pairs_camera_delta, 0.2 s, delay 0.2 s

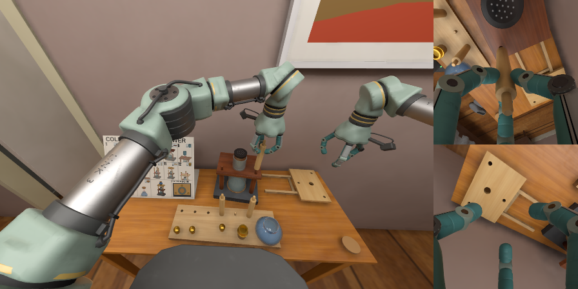R 446 48 544, 0 78 62, -100 -2 3, 61, tips 0 -39 146, 33 19 146, -33 19 146. L 165 15 525, 1 72 70, 3 -70 72, 15, tips 0 15 145, 14 -8 145, -14 -8 145. Base. Camera 645, 0 -78 -62

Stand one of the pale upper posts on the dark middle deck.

R: position x=+0 y=+0 z=+0 rotation rx=+0.0 ry=+0.0 rz=-0.1 grip=-1 thumb thumb_x=+0 thumb_y=+1 thumb_z=+0 index index_x=+0 index_y=+0 index_z=+0 middle middle_x=+1 middle_y=+0 middle_z=+0 | L: position x=+1 y=+1 z=+2 grip=-15 thumb thumb_x=+0 thumb_y=-19 thumb_z=-10 index index_x=-24 index_y=+13 index_z=-16 middle middle_x=+24 middle_y=+14 middle_z=-16 | base forward=+0 left=+0 turn_left=+0.0
